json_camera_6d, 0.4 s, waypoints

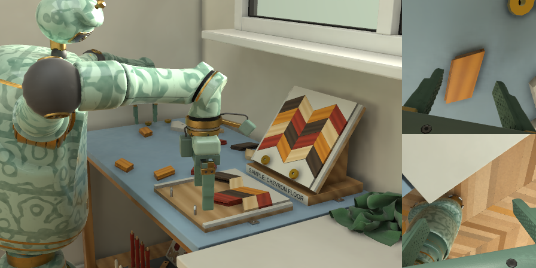R 5 112 1062, 0 96 29, 14 28 -95, 110. L -223 -57 2188, 1 96 28, 93 -12 36, 66. Base. Camera 628, 0 -96 -29
{"right": {"position": [0.005, 0.112, 1.062], "rotation": [0.991, -0.037, 0.130, 0.135, 0.283, -0.950], "gripper": 0.110}, "left": {"position": [-0.223, -0.057, 2.188], "rotation": [-0.377, -0.258, 0.890, 0.926, -0.117, 0.358], "gripper": 0.066}, "base": [0.000, 0.000, 0.000]}

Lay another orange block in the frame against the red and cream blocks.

{"right": {"position": [0.005, 0.112, 1.062], "rotation": [0.991, -0.038, 0.130, 0.135, 0.283, -0.949], "gripper": 0.110}, "left": {"position": [-0.221, -0.014, 2.186], "rotation": [-0.377, -0.257, 0.890, 0.926, -0.118, 0.359], "gripper": 0.066}, "base": [0.000, 0.000, 0.000]}
